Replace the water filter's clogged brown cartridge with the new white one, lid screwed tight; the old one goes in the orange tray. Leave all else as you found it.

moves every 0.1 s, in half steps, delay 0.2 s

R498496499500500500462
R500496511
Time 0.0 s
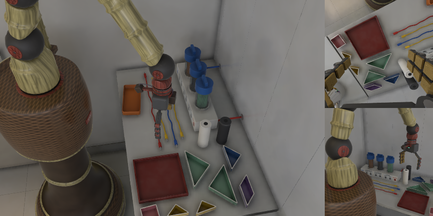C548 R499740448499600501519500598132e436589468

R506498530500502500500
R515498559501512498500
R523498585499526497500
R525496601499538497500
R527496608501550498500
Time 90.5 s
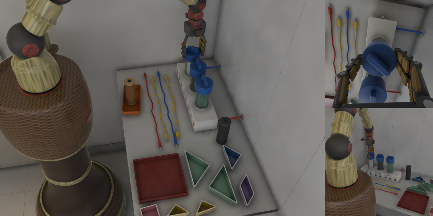C548 R535762575499600499596501528078e461628533

R497496497501578498500
R497496497501564498500
R497496497501552498500
R497496497501542498500
R497496497499532497500
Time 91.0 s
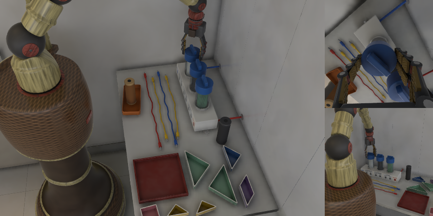C548 R535762575499600500591501458078e461628533

R497496497499526497500
R497496497499518497500
hold
hold
R497496497501506498515
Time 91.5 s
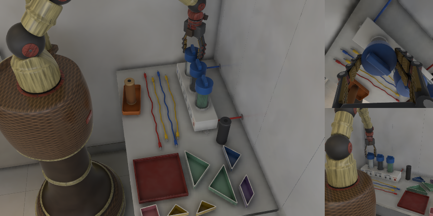C548 R535762575500600500580500440078e461628533

hold
hold
hold
hold
hold
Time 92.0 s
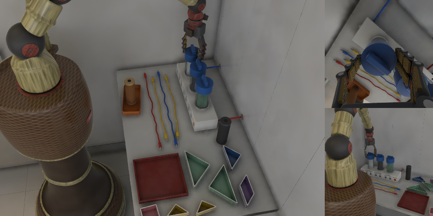C548 R535762574500600500579500439085e461628533

R498492499
R498474499
R497450497
R493420495
R486402491
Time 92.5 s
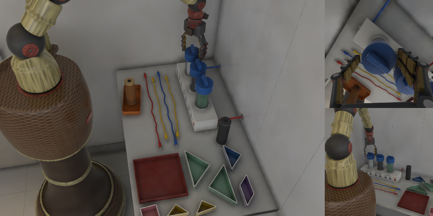C548 R535759575500600500578500438093e460627533

R466400481
R443416469
R426436458
R423454455
R435470462
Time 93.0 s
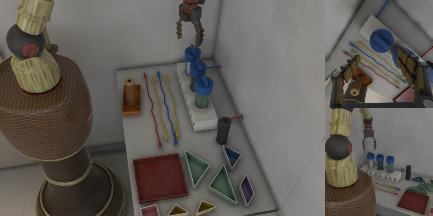C548 R527738570501600500578499438093e450610527

R456480476
R479490488
hold
hold
hold
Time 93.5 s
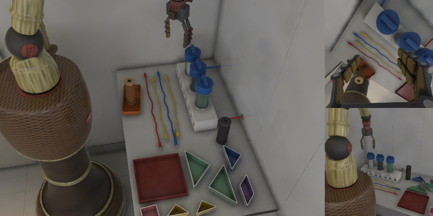C548 R515732564501600500578500438093e440599522

hold
hold
R495496496
R495496496
hold
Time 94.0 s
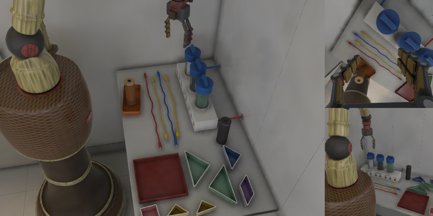C548 R515732564500600500578500438093e440599522

hold
hold
hold
hold
hold
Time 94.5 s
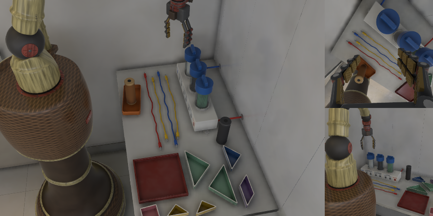C548 R515732563500600500578500438093e440599522

hold
hold
hold
hold
hold
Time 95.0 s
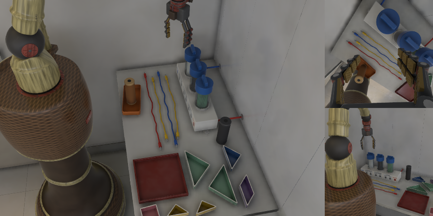C548 R515732563500600500578500438093e440599522

hold
hold
hold
hold
hold
